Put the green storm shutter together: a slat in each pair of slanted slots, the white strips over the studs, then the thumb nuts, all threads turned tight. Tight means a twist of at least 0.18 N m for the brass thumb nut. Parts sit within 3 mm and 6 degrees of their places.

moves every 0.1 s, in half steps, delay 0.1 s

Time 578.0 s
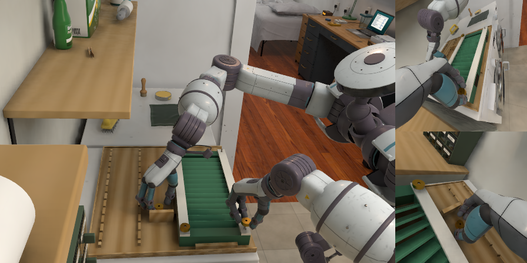C529 R485698489500600499421500439039t521529653i534588655m509588655e537634618 L549682461500600500572500431019t521464654i534425654m509423654e648650366

R500502500
R500502500
R500504500
Lt500490497m500503499
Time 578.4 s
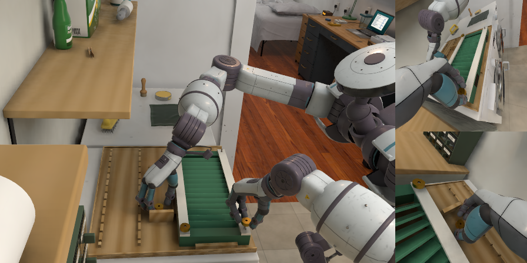C529 R485698489500600499421500439039t521529653i534588655m509588655e537634618 L549682461500600500572500431019t521464654i534425654m509423654e648650366

R500502500
hold
Li499506499m500504499
Lt501489497m500505498
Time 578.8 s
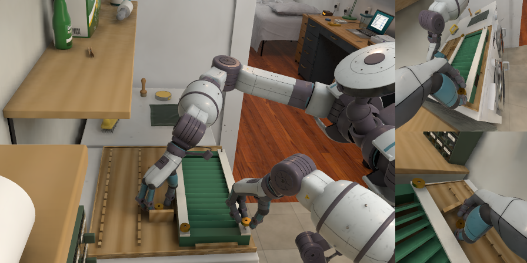C529 R485699489500600499421500439039t521529653i534588655m509588655e537635618 L549682461500600500572500431019t521463653i534425654m509422654e648650366

Li499507498
hold
R500502500 Lt501490498i499506498
R500504500
